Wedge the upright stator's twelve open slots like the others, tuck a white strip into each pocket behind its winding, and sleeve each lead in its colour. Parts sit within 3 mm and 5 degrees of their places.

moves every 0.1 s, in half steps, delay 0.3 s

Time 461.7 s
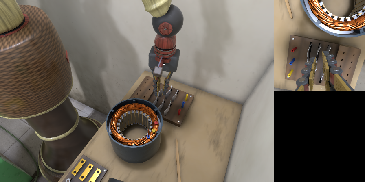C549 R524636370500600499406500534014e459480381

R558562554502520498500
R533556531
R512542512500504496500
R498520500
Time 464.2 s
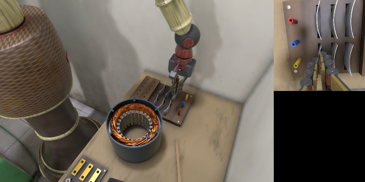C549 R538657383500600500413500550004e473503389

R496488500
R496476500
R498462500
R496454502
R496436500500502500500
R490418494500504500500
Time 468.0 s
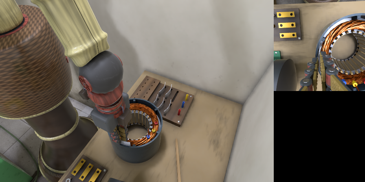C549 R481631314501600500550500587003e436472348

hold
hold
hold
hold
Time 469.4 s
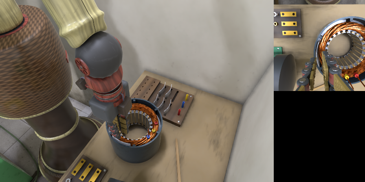C549 R485616321501600500536500593012e432461357

R564546593502440500503
R560546594502442498500
R560544596500442498500
R560544596500442498500
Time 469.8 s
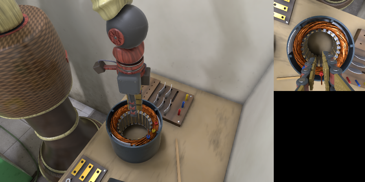C549 R499622339500600500497500600015e442465365

R562546596500440498500
R562546594502440498500
R562544594502442498500
R562544592502442498500
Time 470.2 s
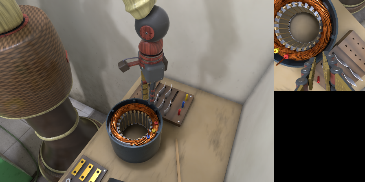C549 R511631358500600499458501591015e453473375

R560546592500442498500
R555554584500448498500
R545560570500458496500
R526556543502474496500
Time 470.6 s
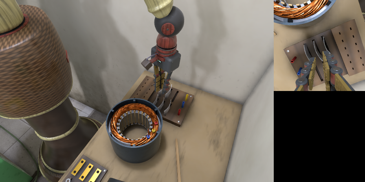C549 R523639375499600500429500570015e463484386

R509544518502488498500
R500524502
hold
hold
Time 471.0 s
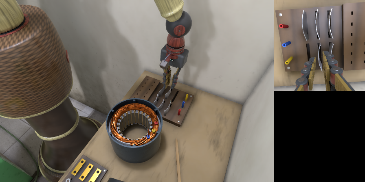C549 R531651387500600499413500550015e469494391

hold
hold
R498506500
R498516500
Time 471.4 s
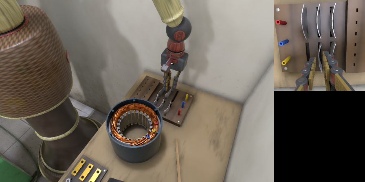C549 R531652387500600500413500550015e469495391

R498522500
R498518502
R498510502
hold
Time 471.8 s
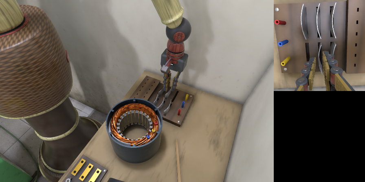C549 R531655387500600500413500550015e470498391

hold
R496496500500500498485
hold
hold
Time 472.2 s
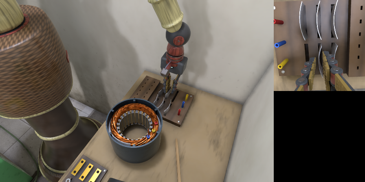C549 R532657387501600500413501550015e471499391

hold
hold
hold
hold
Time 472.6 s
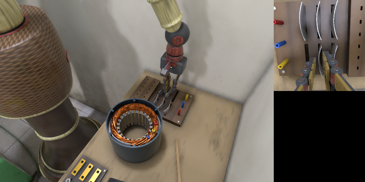C549 R531657387501600500413501550010e470499391

hold
hold
hold
R498486502
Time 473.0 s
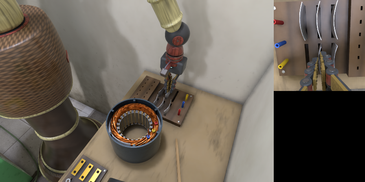C549 R531657387501600500413501550004e470499391

R498476502
R498462502
R496456500
R492434498500504500500
R486414493500510502500
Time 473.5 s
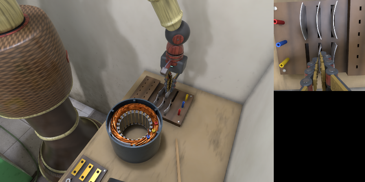C549 R531653387501600500413501550003e469496391

R473396479500530502500
R451396462500554502500
R428418441500584502500
R411446427500604502500
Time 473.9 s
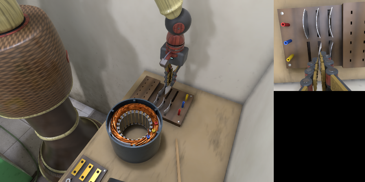C549 R529638385501600500418501557003e463483391

R403466418500616502500
R401472418500618502500
R401474418500618502500
R399476418500618502500
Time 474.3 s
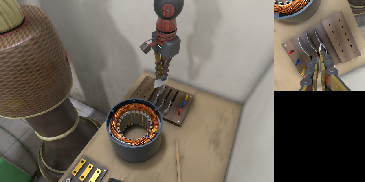C549 R516626373501600500460501592003e451469383

R401476418500620502500
R401474418500620502500
R401474416500620502500
R403478418500616502500
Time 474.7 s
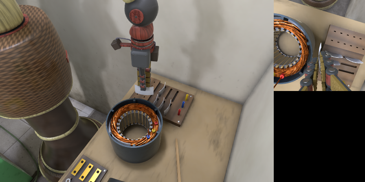C549 R497621357501600500540500592003e440461374

R413492425500606500500
R424510437500590500500
R451528462500558502500
R479536483498526502500
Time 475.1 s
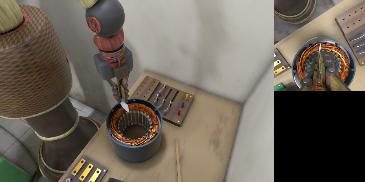C549 R478617340501600501594499534003e428456365

R494528498
hold
hold
hold
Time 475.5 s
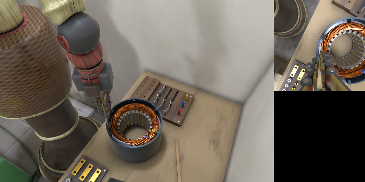C549 R470623333501600500600499500003e429459360

hold
R498512500
R500524500
R498536502
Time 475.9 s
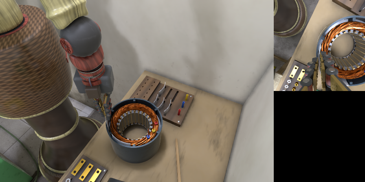C549 R470623333501600500600499500003e428459360

R500538500
R498532502
R498518502500500500510
R496506502500500500506
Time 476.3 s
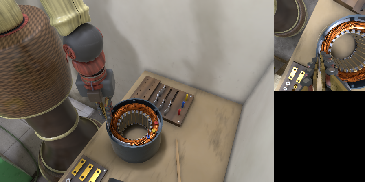C549 R470629333501600500600499500003e432464358

hold
hold
hold
hold
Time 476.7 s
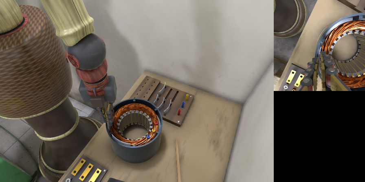C549 R470632333500600500600500500003e433466357

hold
hold
R498486502
R498472502
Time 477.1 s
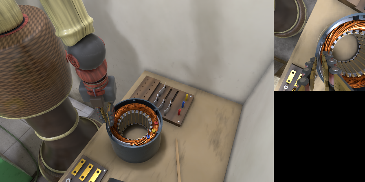C549 R470632333500600500600500500012e433466357

R502446504500494498500e487474524
R505430514500484500500e483464533
R531440537500452500500e502474544
R556468564500420500503
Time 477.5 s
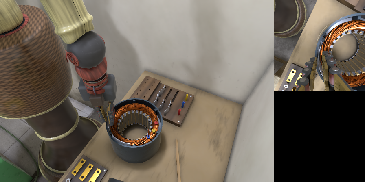C549 R470627334501600500600499502012e431462359

R573508581500398502500
R579530583500390500500
R579544585502388500500
R577546585502388500500
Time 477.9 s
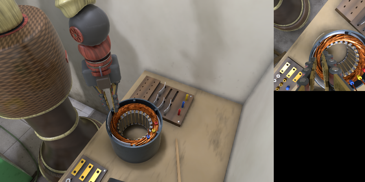C549 R478619342501600500592499538012e432459368

R577544587502386498500
R577544587502386498500
R579546587502388498500
R579546587500388498500
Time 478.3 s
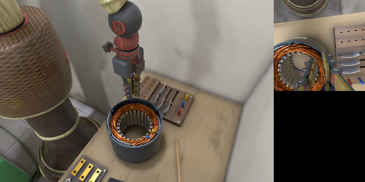C549 R496629361499600500530501595015e445467377

R579546587502388496500
R577546583502390496500
R567552573502402498500
R554556560500422498500
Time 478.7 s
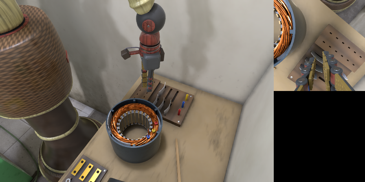C549 R513638378499600499455500589015e457478387

R533554537502452498500
R511544516502478498500
R500524502
R498508500
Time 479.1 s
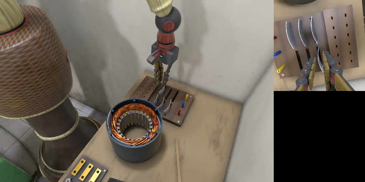C549 R524648390499600499416500554015e466490394

hold
R498498500500500498500
hold
hold
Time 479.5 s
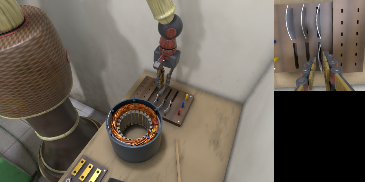C549 R525652391500600500413500550015e467493394

R496508502
R496516502
R496522502
R500518500
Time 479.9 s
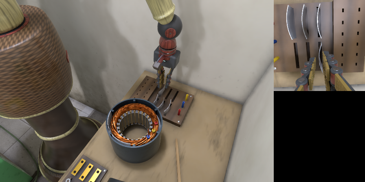C549 R525653391501600500413501550015e467493394

hold
R498502502
R498496502
R496498502498500498485
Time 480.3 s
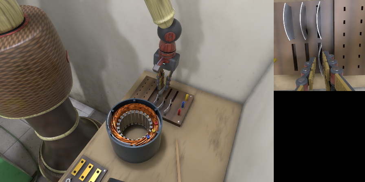C549 R525657391500600500413500550015e468497394

hold
R498498502500500500500
R498496500
hold
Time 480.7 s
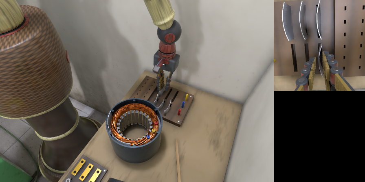C549 R525657391501600499413501550015e468496394

hold
hold
hold
hold
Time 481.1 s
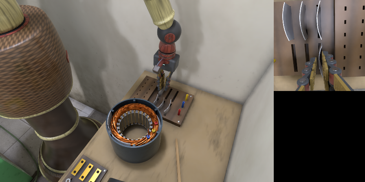C549 R525657391501600500413501550005e468496394

hold
hold
hold
R498488502
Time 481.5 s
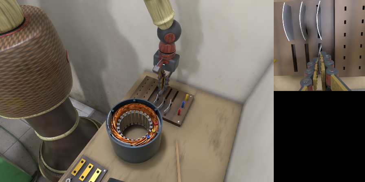C549 R525657391501600500413501550003e468496394

R498476502
R496464502
R496454500
R494434498500506500500
R488416494500520500500
R475410483500552500500
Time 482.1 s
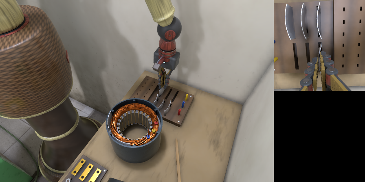C549 R525652391501600500413501550003e466491394

R461418470500584502500
R451440462500606502500
R450462458500616502500
R448476458500618502500
